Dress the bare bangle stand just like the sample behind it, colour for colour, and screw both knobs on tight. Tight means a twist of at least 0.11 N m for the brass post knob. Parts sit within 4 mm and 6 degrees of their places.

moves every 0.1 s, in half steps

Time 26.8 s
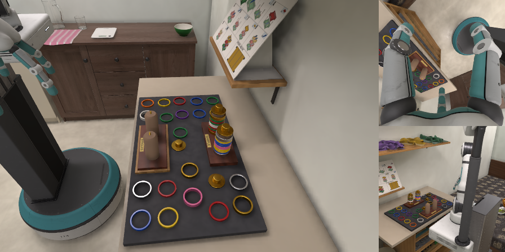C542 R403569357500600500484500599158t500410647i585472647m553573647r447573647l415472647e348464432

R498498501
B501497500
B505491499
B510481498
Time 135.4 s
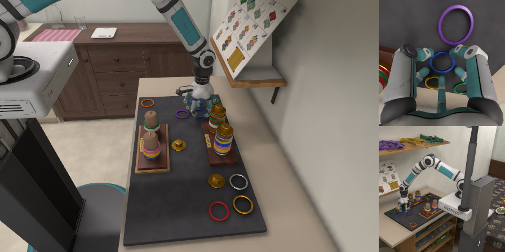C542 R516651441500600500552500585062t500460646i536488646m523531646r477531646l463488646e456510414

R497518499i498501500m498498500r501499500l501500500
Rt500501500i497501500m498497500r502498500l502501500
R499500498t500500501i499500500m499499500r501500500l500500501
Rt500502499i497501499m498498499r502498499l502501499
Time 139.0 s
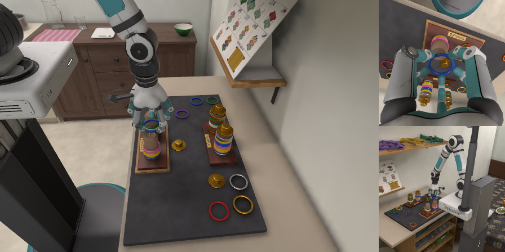C542 R473616378500600500551500586056t500463646i533488646m521529646r479529646l465489646e419467380

R487506484i499501500l502500500
R494506492
hold
hold
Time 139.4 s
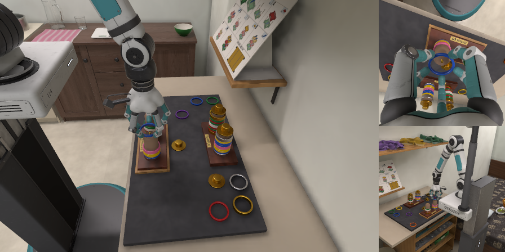C542 R472617376500600500551500586056t500463646i534489646m521528646r479529646l465488646e420467379

hold
hold
Rl502501499
hold
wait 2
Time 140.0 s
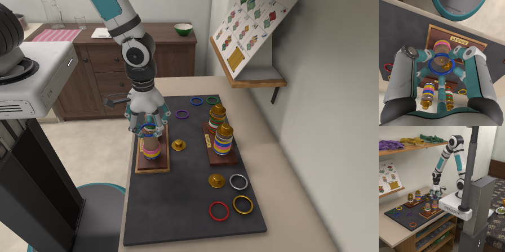C542 R472617376500600500551500586056t500463646i534489646m521529646r479529646l465489646e420467379

R498514501i498500500m499499500
R498530501
R499540498
R499544498
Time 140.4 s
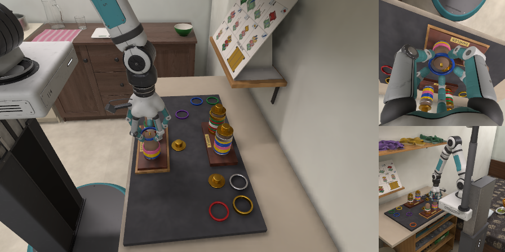C542 R472623377500600500551500586056t500463646i534488647m521529646r479529646l465489646e426470379

R497548499
R497548499i499500499l501501500
R497536499t500501500i499500500m500499500r500499500l501500500
R499520498t500499500i501500500m500501500r500501500l499500500
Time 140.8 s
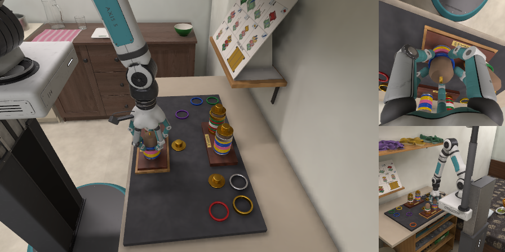C542 R472633377500600500551500586056t500463646i534488646m522529647r479529646l465489646e435476378

R498508497m501501500r499501500
Rt500498500i501500500
Ri502499500m501501500r499501500l499499500
Rt500498500i504499500m502503500r498503500l498499500
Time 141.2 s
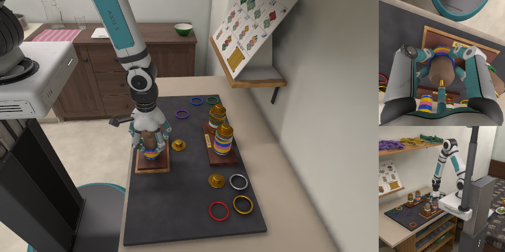C542 R472634376500600500551500586059t500461646i535488647m522530647r478530646l464488646e436476378

R498494501i504499500m502503500l497499500
R497478499t500498500r498503500
R498456501
R504430509t500499501m500501500
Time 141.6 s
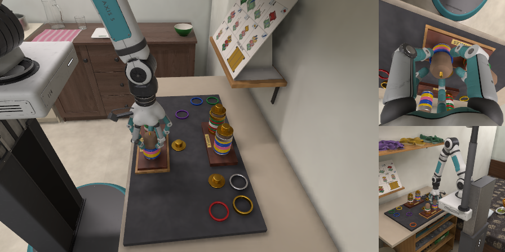C542 R472628377500600500551500586065t500459646i539487647m524533647r476533646l462487646e431473379

R510416527500498500500
R524434554500496500500
R537462581500496500500
R546488595501494502500
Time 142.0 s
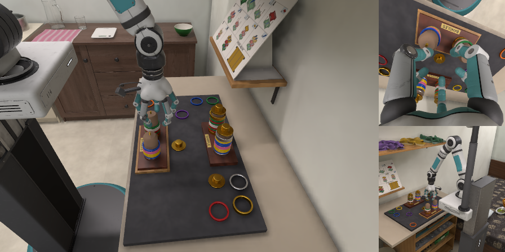C542 R478615391500600499549501587066t500459647i539487647m524533647r476533646l461487646e422468384

R547504596503494501500
R546514595502494499500
R543520594502494499500
R542524592502494499500
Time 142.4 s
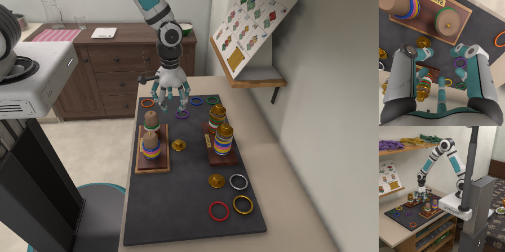C542 R489619413500600499545501589066t500459647i539487647m524533647r476533646l461487646e430473394

R543528591502496499500
R543530591502496499500
R542534590502494499500
R541536588502494499500
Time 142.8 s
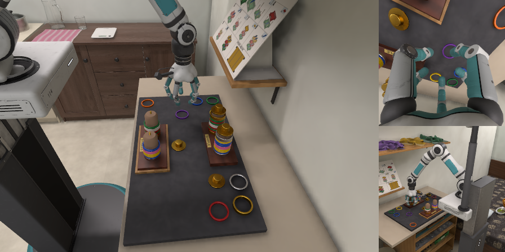C542 R499627433500600499541501591066t500459647i539487647m524533647r476533646l461487646e439483405

R541536588502494499500
R541538588502494499500
R540542586502494499500
R538544580502496499500
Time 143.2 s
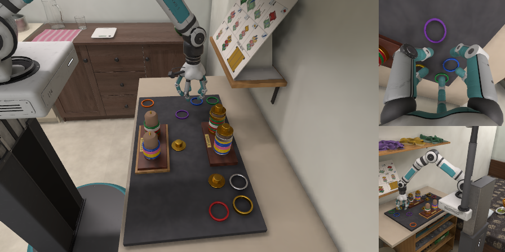C542 R508636453500600499537501593066t500459647i539487647m524533647r476533646l461487646e446497417

R534542573502496499500
R525532553
R514522532
R507512514
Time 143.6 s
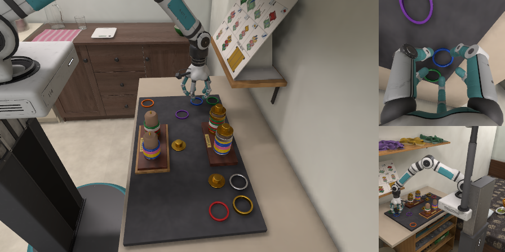C542 R513643464500600499536500593066t500459647i539487647m524533647r476533646l461487646e450510424

R503506508
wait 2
R499498498
hold
R499500498
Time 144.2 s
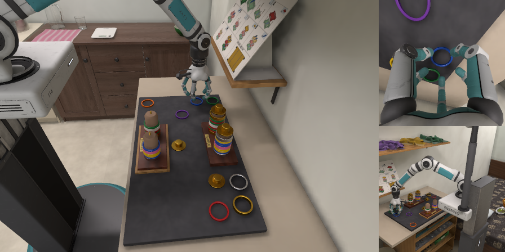C542 R514644465500600500536500593066t500459647i539487647m524533647r476533646l461487646e451511425

R498512497
R498526497t500502500i498501500m499498500r501499501l501500501
R498530497r501499500l501500500
R499526498t500503499i496502499m498497499r502497499l503501499
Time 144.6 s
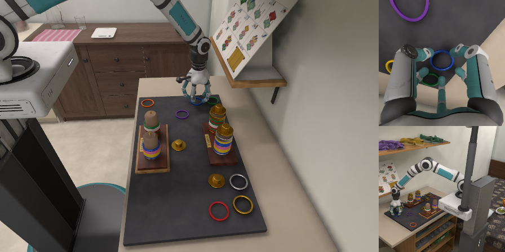C542 R514649465500600500536500593064t500460647i538488647m523532647r476533647l462487647e452515425

R499522498t500502500i499501500m499499500r501499500l501500500
R499518498t500502499i498501499m498498499r502498499l502501499
Rt500502500i498501500r501498500l502501500
Rt500499500i500500501m500500501r500499500l501500500
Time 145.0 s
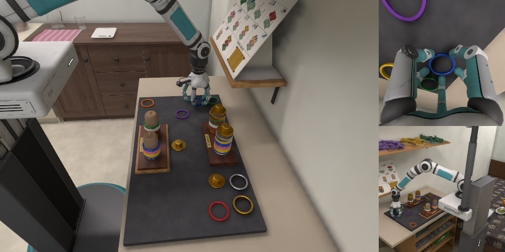C542 R514653465500600500536500593058t500463646i536489646m522530646r478530646l464488646e453518426

Rt500503501i498500501m499499501r501498501l501500501
R498502497t500504501i496501501m498497501r502497501l503501501
R498502497500500500500t500505500m497496500r503497500
Rt500501499i495502500m497495500r502498500l505502500
Rt500503499i497501499m498498499r502498499l501501500
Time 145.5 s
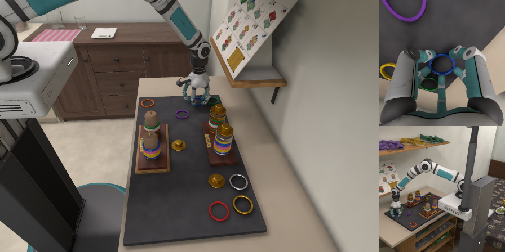C542 R514652465500600500536500593056t500464647i535489647m521529647r479529647l467489647e453518426

Rt500505498i495502498m498496498r503496498l503501498
Rt500505499l502501499
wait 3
R498500497
R498496497
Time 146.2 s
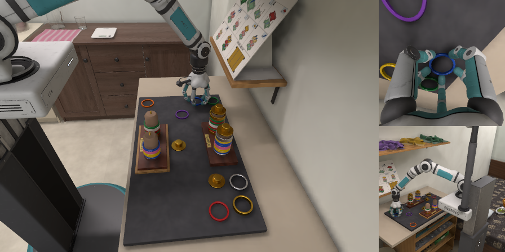C542 R514653465500600500536500593055t500465647i534489647m521529647r479529647l467489646e453518426

R498492497
R499482498
R498472497
R490462485
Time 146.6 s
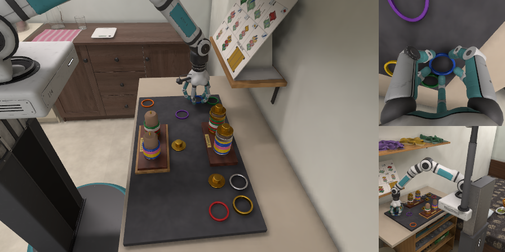C542 R514649464500600500536500593055t500465647i534489647m521529647r479529647l467489647e452515425

R484452468i497501499m497497499l503500499
R473444444
R464442423
R460446414
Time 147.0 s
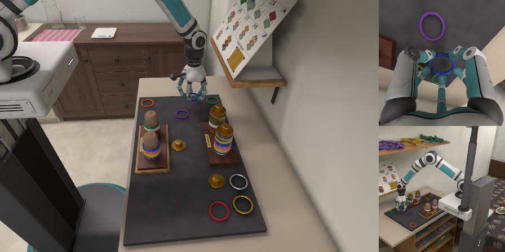C542 R507637451501600500536500593055t500465647i534489647m521529647r479529647l467489646e448501418

R458452410
R455456410
R455458410
R456462407
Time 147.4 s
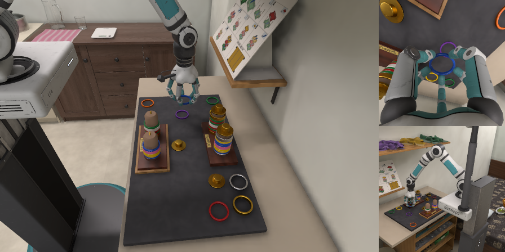C542 R498628431501600500536499593055t500465647i534489647m521529647r479529647l467489646e441486407

R454464405
R454466405
R454468405
R456470404
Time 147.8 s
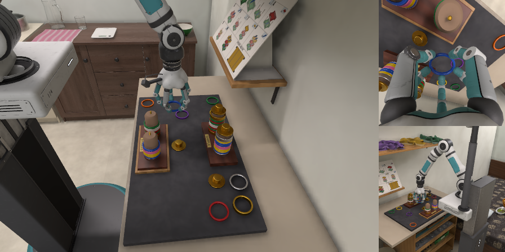C542 R488621411501600500536499593055t500465647i534489647m521529647r479529647l467489646e432475396

R456472404
R453476404
R453480404
R456488407r503497499l502502499
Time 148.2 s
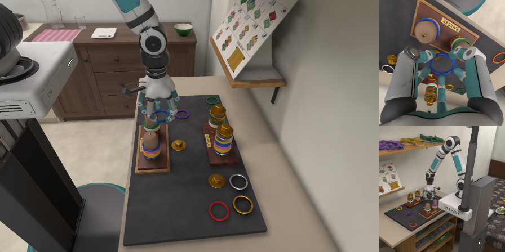C542 R478616390500600501536499593055t500465647i534489647m521529647r479529647l467489646e423468385

R460494414
R470502436
R480506458
R487508477
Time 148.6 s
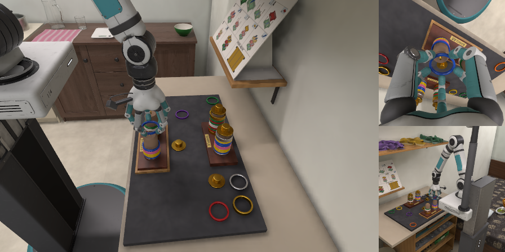C542 R472617377500600500536499593055t500465647i534489647m521529647r479529647l467490646e420467379

R494506487
hold
hold
hold
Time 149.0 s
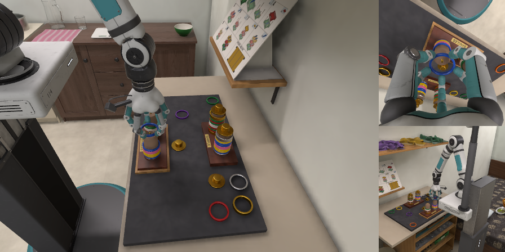C542 R472617376500600500536500593055t500465647i534489647m521529647r479529647l467490646e420467379

R497512499
R497526499
R499536498500498500500i497502499l502500500
R499540498
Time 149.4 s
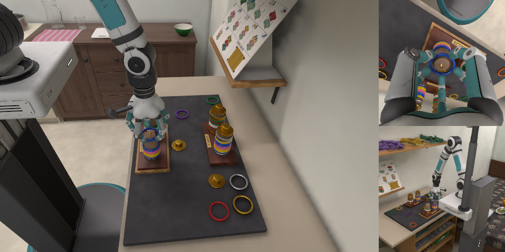C542 R472624376500600500535500594055t500465647i534490647m521529647r479529647l467490646e425469379

R499542498
R499540498t500503499m498497499r502497499
R497530499t500501500i499500500m499499500r501499500l501500500
R497518499t500499500i501500500m501500500r500501500l499500500
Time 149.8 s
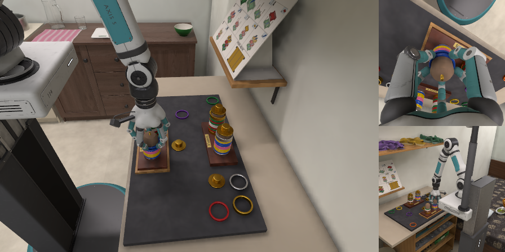C542 R472632376500600500535500594056t500465647i534490647m521530647r478529647l467489647e433474378

Rm501501500r500501500
R499500498t500499500i501500500r499501500l499500500
Rt500499500i501499500m501501500r499501500l498500500
Rt500497500i503499500m502503500r498503500l497499500
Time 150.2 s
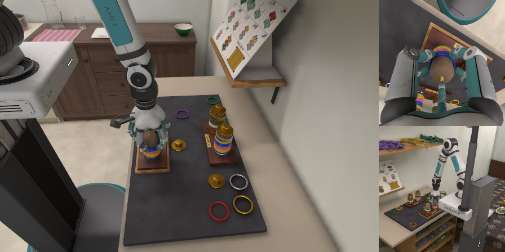C542 R472632376500600500535500594059t500463647i536489647m522531647r478531647l465489647e434475378

Rt500495500i504498500r498503500l495498500
hold
hold
R496480498i500499500
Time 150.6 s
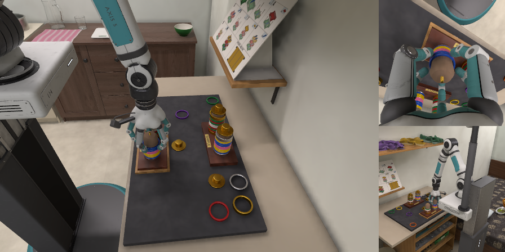C542 R472632376500600500535500594066t500459647i539488647m524533647r476533647l461488647e434475378

R498458501
R505434511
R513424527
R528442553
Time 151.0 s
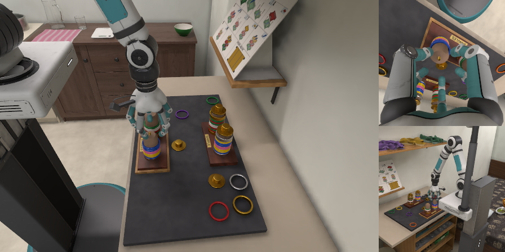C542 R474618381500600500535500594066t500459647i539487647m524533647r476533647l461487647e423468380

R541470576
R550496587
R552514586
R551524584
